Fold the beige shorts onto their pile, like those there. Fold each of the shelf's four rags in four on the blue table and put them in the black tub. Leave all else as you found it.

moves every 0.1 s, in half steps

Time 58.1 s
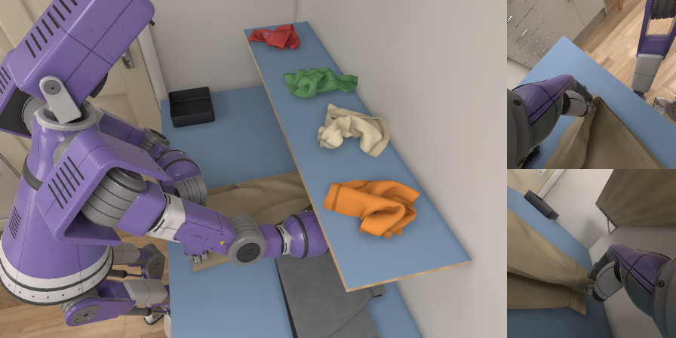C550 R552721410505584554482447583001t517530624i521546624m504545625r488547622e491674343 L455720361500594534500466594000t518443621i521428625m504431626r488438621e417681428

R503526493 L505538474512510500500
R503522494 L504530480510508500500
R501516496 L503522486508506500500
R500508498 L501512494
L500504498
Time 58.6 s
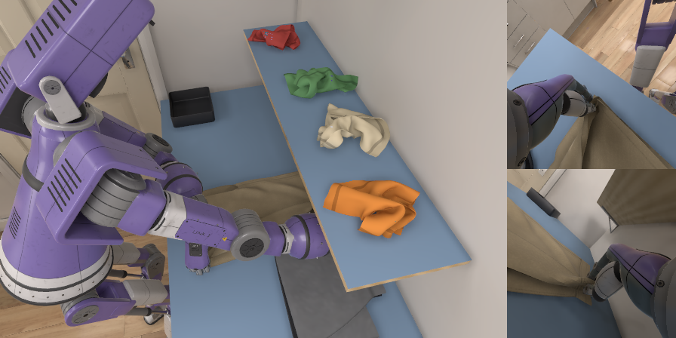C550 R553726409505584554481447583001t517530624i521546624m504545625r488547622e493672345 L456726358502591541505459591000t518443621i521428625m504431626r488438621e420680421

hold
hold
hold
hold
R500494502 L499488504498498500500
R499488504502500500500 L498476510496498499500
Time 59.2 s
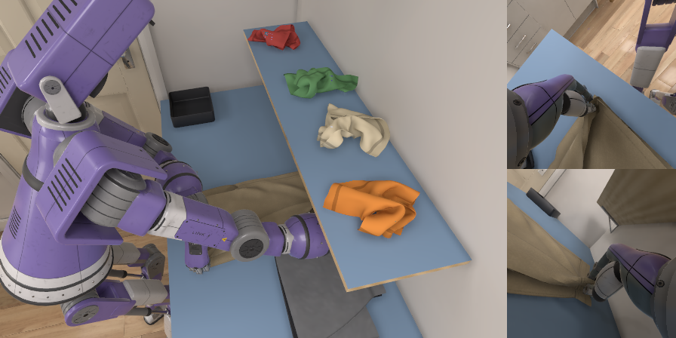C550 R552725409505584554482447583001t517530624i521546624m504545625r488547622e493672345 L456724359502592540504460592000t518443621i521428625m504431626r488438621e419680422

R499482506 L497464514492496500500
R499476508 L498456520490492500500e502488535
R496472511502500498500 L497450526490492500500e511474551
R495470513 L495448528488492500500e515464562
R495472515502500500500 L493448529487492502500e514458566
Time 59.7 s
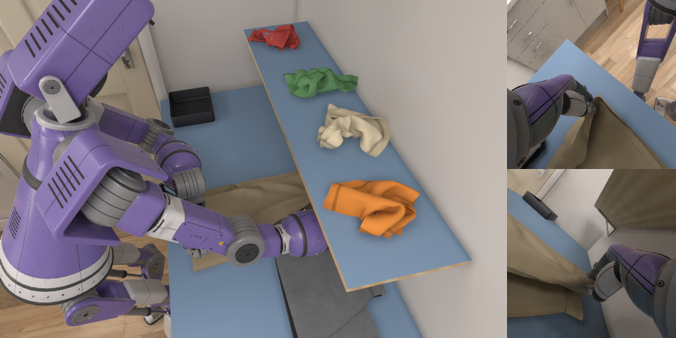C550 R552718412506583556481446582001t517530624i521546624m504545625r488547622e490675343 L455712365500595530498470595000t518443621i521428625m504431626r488438621e421675433

R497472516 L494448533487490502500e511454569
R497472518504500501500 L493450537488490500500e502458567
R495470517 L491452539488490500500e485474556
R492470519 L489454539486490501500
R492474519504500501500 L489458539486490501500
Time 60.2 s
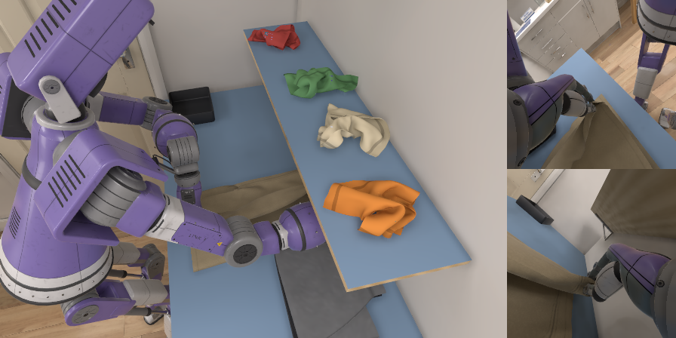C550 R550710417505582557482445581001t517530624i521546624m504545625r488547622e489676343 L452698374498598518489482598000t518443621i521428625m504432626r488438621e419667450

R494474521506500501500 L490458545484488499500
R494472521506500501500 L489458547484488497500
R494474523506500501500 L485462548484488497500e448508539
R491476525508500501500 L485464550484486497500e442510536
R491476527508500501500 L485468550486486497500
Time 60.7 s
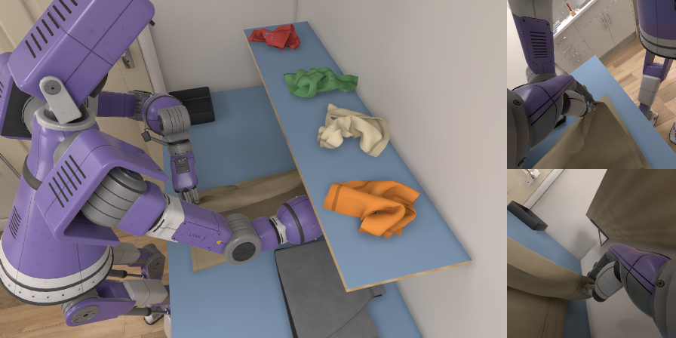C550 R548703424504578562483439578001t517530624i521547624m504545625r488547622e488678345 L449688387500600502476498597000t518443621i521428625m504432626r488438621e406668462

R493476527508500501500 L484470552486488497500
R493482527506498501500 L484474552484488497500
R491484527506500501500 L484476554484488497500
R491484529506500501500 L483480556488488498500
R490486531504500501500 L483482556492488499500
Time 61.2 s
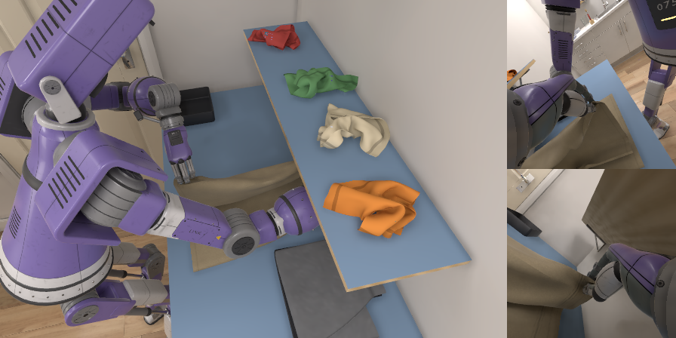C550 R546698432503575566483435574001t517530623i521547624m504545625r488547622e487678349 L444681401504599490465511593000t518443621i522428625m504432626r488438621e387666472

R492488533502502500500 L483484556494490499500
R490492531502502500500 L483484556494490497500
R490492531504502501500 L482486554494490497500r500498500
R491494529 L483490548496492499500
R494496523 L488494541496494499500
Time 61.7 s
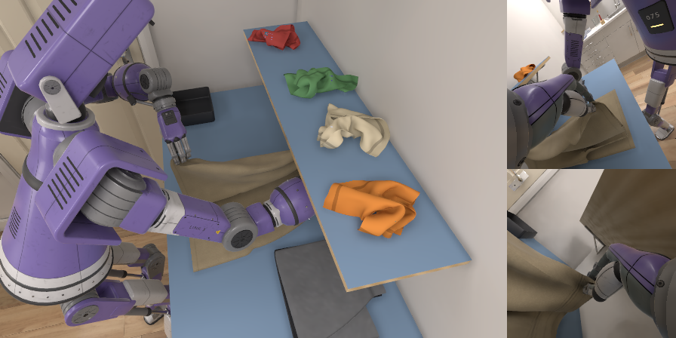C550 R543696440503574568484434573001t517530623i521547624m504545625r488547622e486678354 L440677415507599485457516589000t518443621i522428625m504433625r488437621e370661477

R495498517502500500500 L493498529496494499500
L495500515
hold
hold
hold
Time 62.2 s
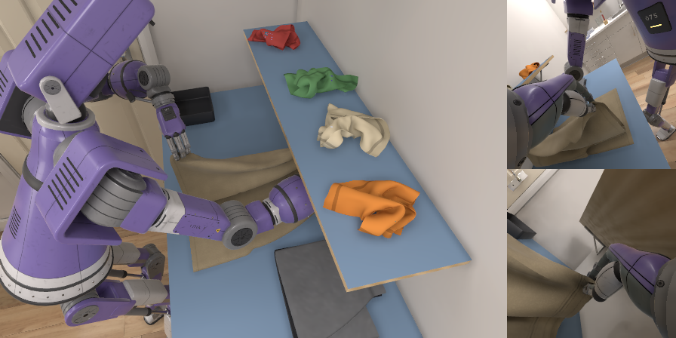C550 R543696442503573568485433573001t517530623i521547624m504545625r488547622e485678355 L439677418508598484456518588000t518443621i522428625m504433625r488436621e365660478

hold
hold
hold
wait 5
L500494502
L497488506500498500500
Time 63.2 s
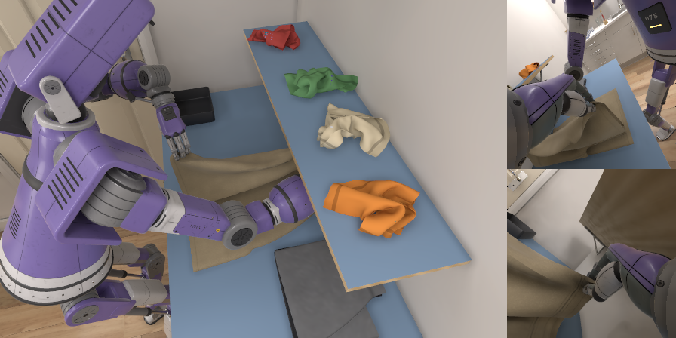C550 R543696442503573568485433573001t517530623i521547624m504545625r488547622e485678355 L439676418508598484456518588000t518443621i522428625m504433625r488436621e366659478

L494482511500496500500
L493478515500496500500
L492480521500496500500
L489484526500496500500
L489488528500494500500
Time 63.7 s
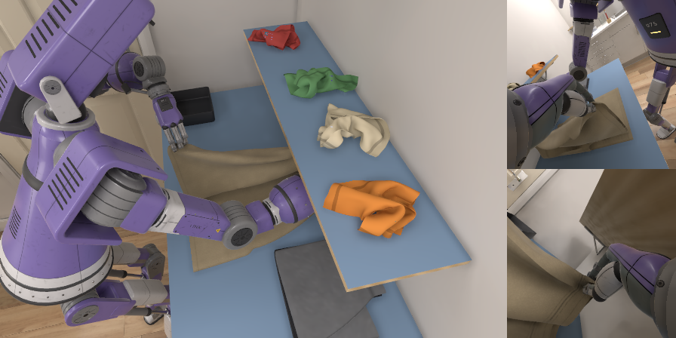C550 R543696442503573568485433573001t517530623i521547624m504545625r488547622e485678355 L437672423509598485452517586000t518443621i522428625m504433625r488436621e361656480

L489492526
L492496521500498500500
L495498515500498502500
hold
L500500502
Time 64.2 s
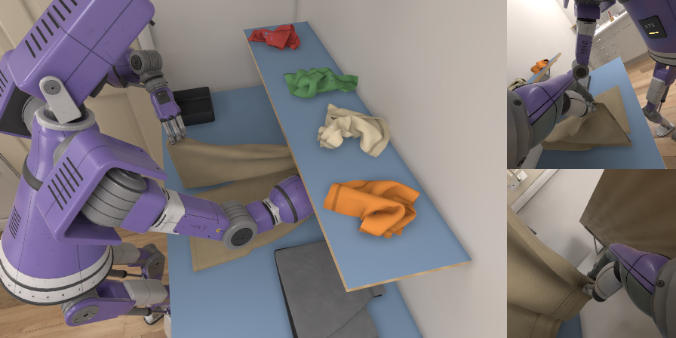C550 R543696442503573568485433573001t517530623i521547624m504545625r488547622e485678355 L435670428508599485450517585000t518443621i522428625m504433625r488436621e357653480

hold
hold
hold
hold
hold
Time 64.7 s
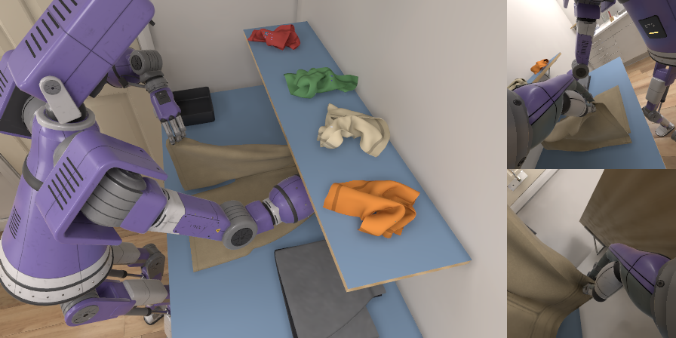C550 R543696442503573568485433573001t517530623i521547624m504545625r488547622e485678355 L435671428508599485450517585000t518443621i522428625m504433625r488436621e357653480

hold
hold
R502500498 L501504492502502500500
R503502494 L505510483502504500500
R504506491498500500500 L511516472504508501500
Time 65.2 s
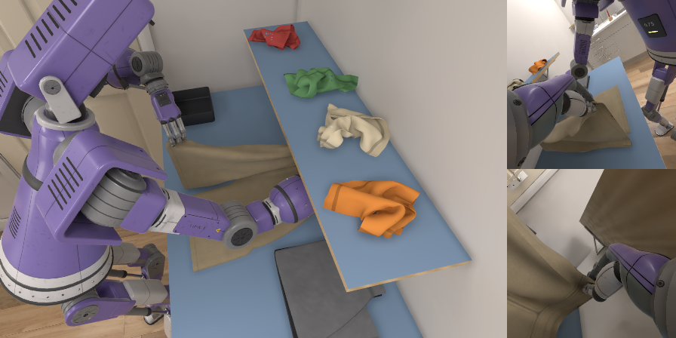C550 R543696441503573568485433573001t517530623i521547624m504545625r488547622e485678355 L436672427508599486451516586000t518443621i522428625m504433625r488436621e359654480

R504508489 L513522464506510503500
R505510487498500500500 L514526458507510503500
R505510485498498500500 L512530456507512503500
R505510483 L512530456507512503500
R505510485498500500500 L514530456507512503500
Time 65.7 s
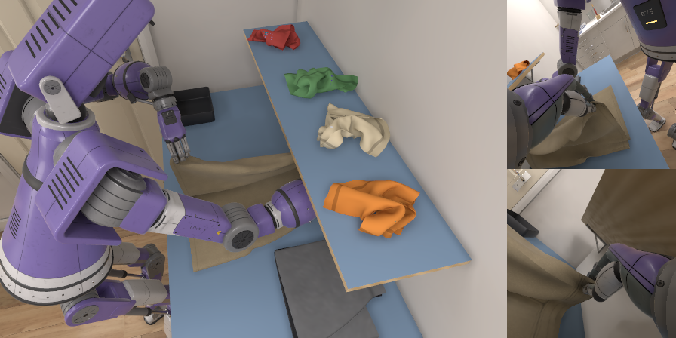C550 R544698437503574567484434574001t517530623i521547624m504545625r488547622e486677353 L439679416504600492460509591000t518443621i522428625m504433625r488436621e372661477

R505514485 L514530456506512501500
R505514483498498498500 L514530458506512501500
R506514481496498499500 L514532456507512503500
R505514483496500499500 L512530456509510504500
R505516483496500499500 L512532457512510502500
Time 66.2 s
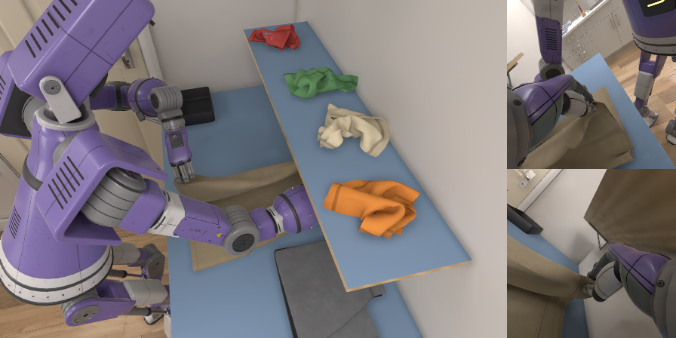C550 R546702433503576565483437575001t517530624i521547624m504545625r488547622e487677351 L443688404500600499470501595000t518443621i522428625m504433625r488436621e386666472

R505516483496500499500 L514532458512510502500
R505516483496500499500 L512534457512510502500
R506518481496500499500 L512532457512510502500
R506518481496500499500 L512534457512510502500
R507518483496500499500 L512534459510510502500
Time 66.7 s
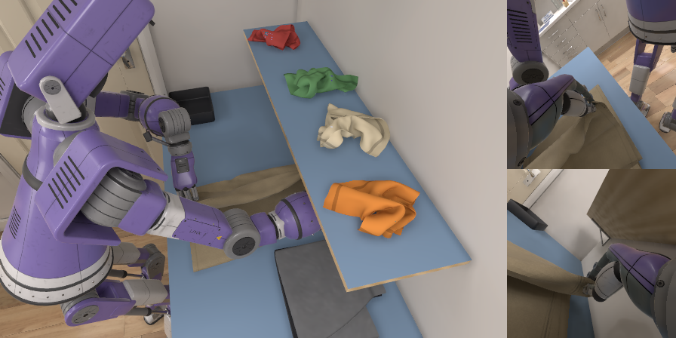C550 R547707427504578562483439578001t517530624i521547624m504545625r488547622e487677349 L447697393498599511479489597000t518443621i522428625m504433625r488436621e399670463

R507520483494500499500 L512536459510510502500
R505520483 L512534459512510502500
R505522483496500499500 L511536461512512502500
R505524485496500499500 L509538461512512500500
R505524487496500497500 L509538461514510501500
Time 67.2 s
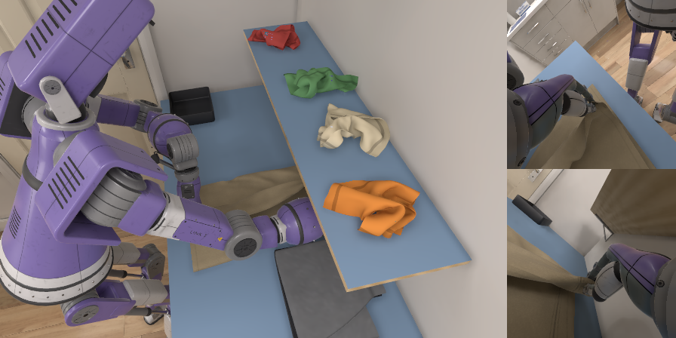C550 R549713423504581559482443580001t517530624i521547624m504545625r488547622e488676348 L450708382498597522490477597000t518443621i522428625m504433625r488436621e410673453

R505524487496500497500 L509538461514508501500
R505526487496500499500 L509540461514510501500
R505528487496500499500 L509540463514510501500
R504526489496500499500 L509538465512510500500
R504524491496500499500 L508536469510508500500
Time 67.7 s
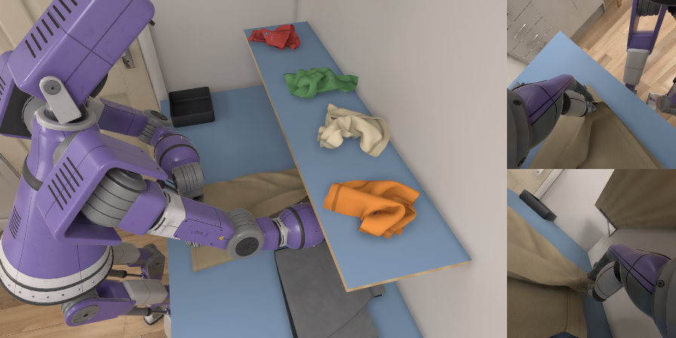C550 R550721419505583556481445582001t517530624i521547624m504545625r488547622e490675348 L452718373499593536499464593000t518443621i522428625m504433625r488436621e418674441

R501520492496500499500 L504530476508506500500
R501516494 L503520484506506499500e505508472
R500508498498500500500 L502510490504504499500e499508482
hold
R500500500
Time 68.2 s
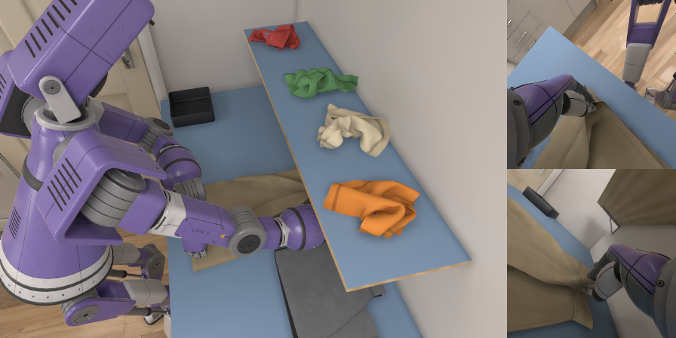C550 R550724418505584555481447583000t516531623i521547624m504545625r488547622e491674348 L453723369501591541502459591000t518443621i522428625m504433625r488436621e420676434

hold
hold
hold
R500502502498500500500 L499504494e498506491
R500504502496500499500 L499508486500504500500e493514480
R500504502496500499500 L497510481e492516476
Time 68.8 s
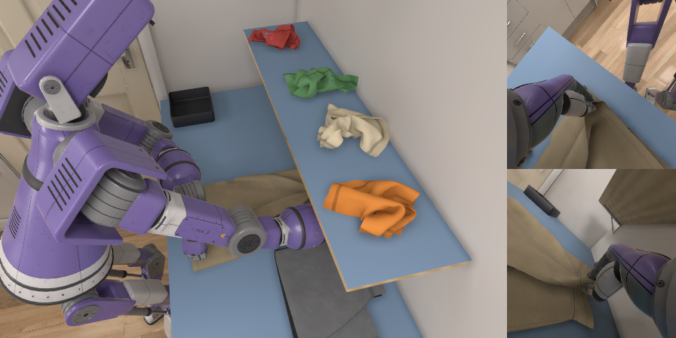C550 R550725418506585553481449584000t516531623i521547624m504546625r488547622e491674349 L453724367502591541504459591000t518443621i522428625m504433625r488436621e419677432

R500502502496500499500 L497508483500504500500e494512479
L498504489e496508487
hold
R500502500
hold
hold
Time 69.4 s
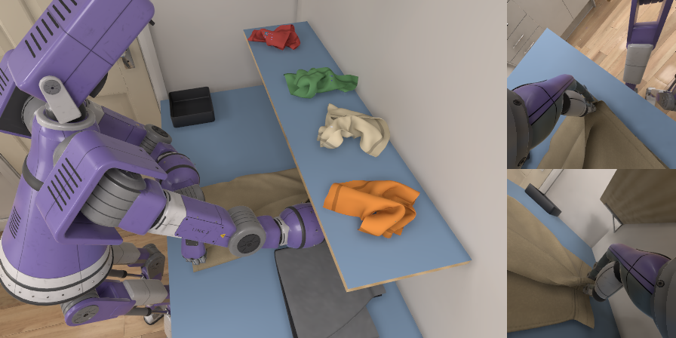C550 R550725418506585552481450585000t516531623i521547624m504546625r488547622e491674349 L453725365502591541505459591000t518443621i522428625m504433625r488436621e418679430

Rt503534485i497481490m501492495r500502500 Lt502476485i499521494m501511496
Rt501519494i499498498m500506499r500508500 Lt499498497i499512497m500503498r500495501
Rt499496500i500520501m499526502r498527502 Lt498525504i499500500m500494500r500489501
Rt498485501i500527501m498524501r499528501 Lt498536504i500495500m500490500r500488500
Rt499480502i500526500m499519499r501517499 Lt499536502i500491501m500489501
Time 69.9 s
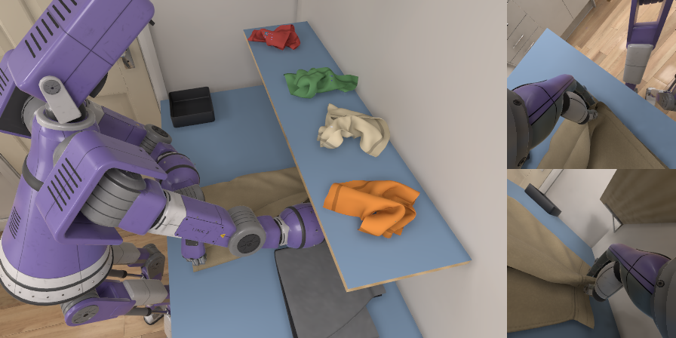C550 R550725418506585552481450584021t516529623i521563626m504567627r486569624e491674349 L453725365502591541505459591018t516462624i521429625m504429625r488426622e418679430

Rt499487501m500511499r501508498 Lt499523500i500494500m500494500
Rt500496500i500505499 Lt499509499
Rm500503500
Rt500501500i500499500
hold
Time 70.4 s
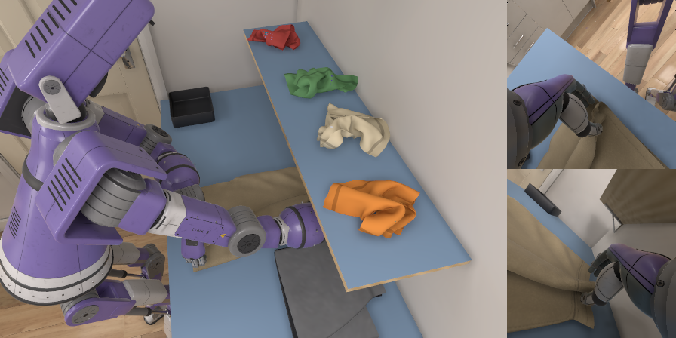C550 R550725418506585552481450584046t515516624i521577625m504577625r487577622e491674349 L453725365502591541505459591045t515483624i521423625m504423625r488423621e418679430

hold
hold
hold
hold
hold
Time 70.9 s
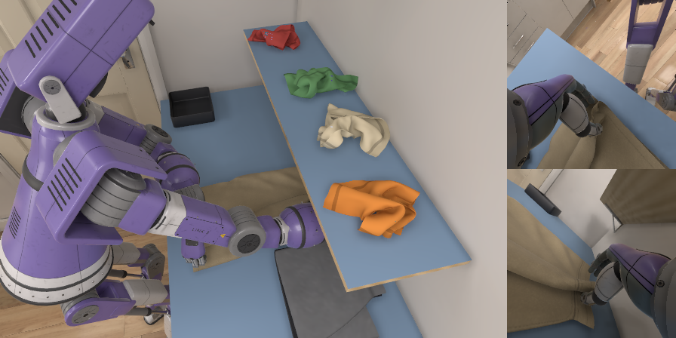C550 R550725418506585552481450584045t515517624i521577625m504577625r487577622e491674349 L453725365502591541505459591045t515483624i521423625m504423625r488423621e418679430

hold
hold
hold
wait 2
R496494497496500499500t500495500i500505500m500505500r500505500 L500496498496500501500t500505500i500495500m500495500r500494500
R491486494492498500500t500489500i500511500m500511500r500511500 L500492498490500500500t500511500i500489500m500490500r500489500
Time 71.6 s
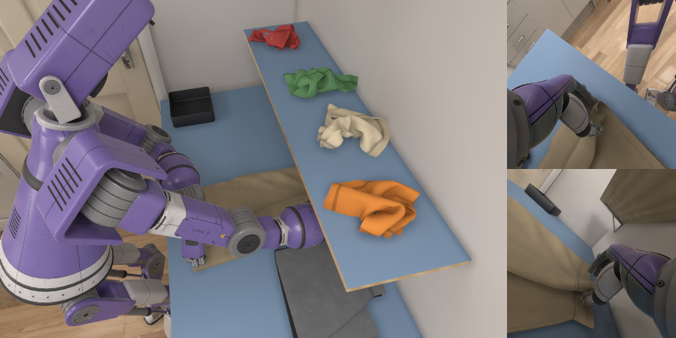C550 R550725418506586551481451585047t515516624i521578625m504578625r487578622e490675348 L453725365502592540505460592047t515484624i521422625m504422625r487422621e418679430

R484478489487498502500t500488500i500511500m500511500r500512500 L500488498484498501500t500512500i500489500m500489500r500488500
R480472486484498501500t500492500 L502486498477496502500
R472474485482498501500i500503500m500503500 L502486500475496501500r500497500
R468478488481498503500 L502488502476498500500
R463484489479498502500 L502492502476498500500
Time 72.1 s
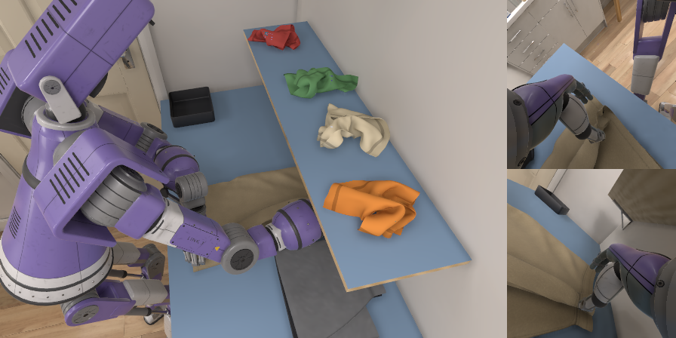C550 R543718414504593537480465591069t515504625i521589625m504589625r487590622e486679339 L453721364501598520503480598070t515496624i521411625m504411625r487410622e413681435

R459492490478498500500 L501498504478496500500
R455496492476498500500 L503500507482496501500
R450498493475498501500 L505500507484498501500
R447498492475498501500 L505500507484498501500
R447498492478500500500 L504500509484498499500
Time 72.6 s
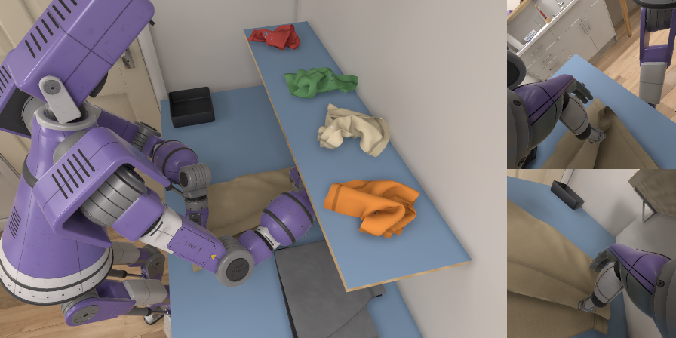C550 R530717411504599514479487597070t515504625i521589625m504589625r487590622e483682333 L454721365500600502500498600070t515496624i521411625m504411625r487410622e406683439

R448498494478500500500 L504500511486498499500
R444500494478500500500 L506500511486498499500
R446500494476500500500 L506502511484498501500
R449500492475498501500 L506502511484498501500
R454498495473498501500 L504502509484498499500
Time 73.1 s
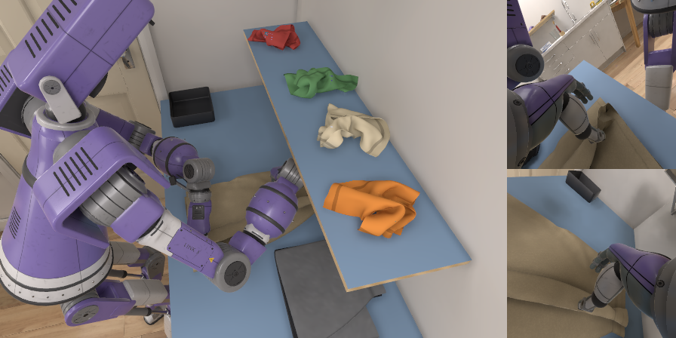C550 R515717408504600492479508597070t515504625i521589625m504589625r487590622e481683331 L455721367500599487498513599070t515496624i521411625m504411625r487410622e401685442

R460502495474500499500 L505502505484498499500
R465514489478500498500 L504508503484498501500
R471526482484500499500 L502514500484498501500
R481534472486500497500 L503518494486498499500
R492532464486500497500 L504516489488500498500
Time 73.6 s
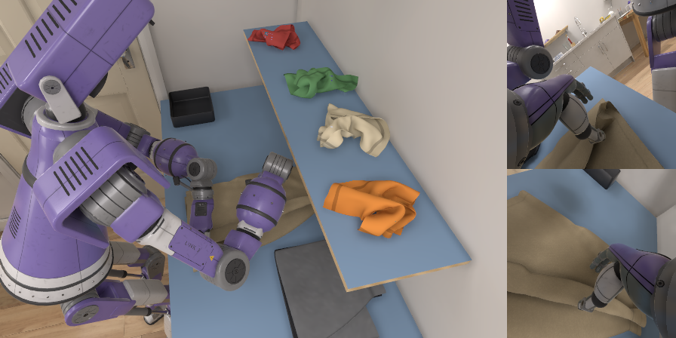C550 R507722403506596473479528594070t515504625i521589625m504589625r487590622e480684330 L456724367501596472497528596070t515496624i521411625m504411625r487410622e397687442

R504518456 L504510478492500499500
R512506449 L502504468
R514500446 L501502460
R514500448 L502500458
R516500448 L499500459
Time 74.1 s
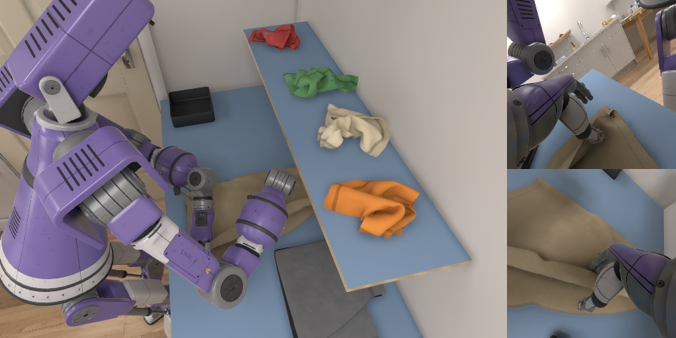C550 R509724390507595470479531593070t515504625i521589625m504589625r487590622e479682319 L457725358501595469497531595070t515496624i521411625m504411625r487410622e398689436

R516500448 L499500459
R514498448 L501500460
R514498448 L501500460
R514496448 L499498459
R512494447 L499496459
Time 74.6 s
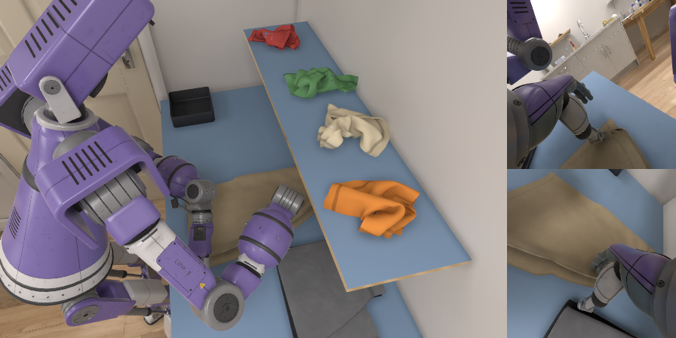C550 R513724375507595470479531593070t515504625i521589625m504589625r487590622e478678307 L457725347501595469497531595070t515496624i521411625m504411625r487410622e401690429

R512492449 L501498462e521494488
R510492455 L500498465e527488497
R511494463 L501498474e522488500
R507496473 L499498482e514492499
R503498486 L500498490e508496500
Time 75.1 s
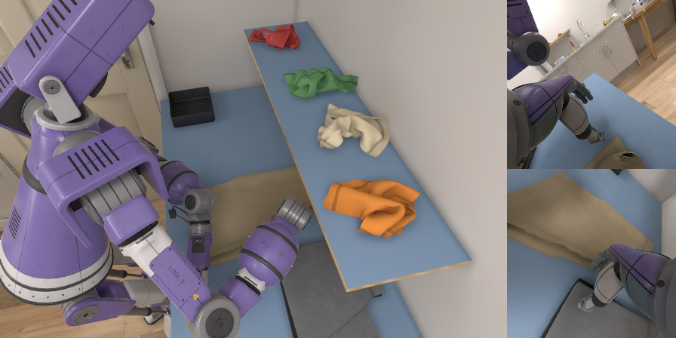C550 R516722364507595470479530593070t515504625i521589625m504589625r487590622e476674299 L457724338501595469497531595070t515496624i521411625m504411625r487410622e406688427

hold
L500500500
hold
R500498500 L500498500
R494490501506502501500 L501484506504494501500e509490518
R487480502512506502500 L502468513508488501500e516482534
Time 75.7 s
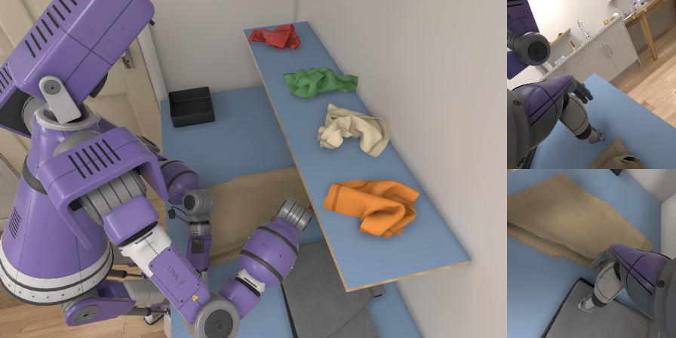C550 R516721364506596472480529593070t515504625i521589625m504589625r487590622e476673298 L457723339501595470495530595070t515496624i521411625m504411625r487410622e407687429

R481472505520512504500 L500456520512482502500e509482536
R477470506522516504500 L497454528514476503500
R474478509518516503500 L496466534510470502500
R475490512512516502500 L495482540506466501500
R477496514508514500500 L492492543504464503500
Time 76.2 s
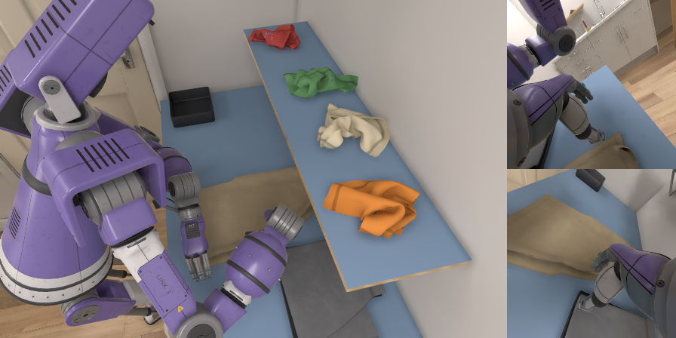C550 R509715366501599487492513599070t515504625i521589625m504589625r487590622e468675293 L457713347506598480471521593070t515496624i521411625m504411625r487410622e405685437

R479498516506514499500 L489494547504464503500
R479498516504516499500 L487496550502464502500
R476498518504516501500 L488496555502464500500
R476498518504514501500 L485498556504466501500e433516508
R476498520506514499500 L487498561504464503500e432514506
